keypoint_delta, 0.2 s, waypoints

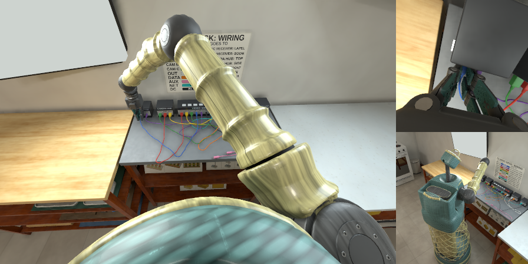R -361 655 706, 0 100 -1, 100 0 5, 11. Base. Head -24 49. Camera 703, 0 75 66, 100 0 0

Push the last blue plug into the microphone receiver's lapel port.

R500499511511500497489500496 B500500500
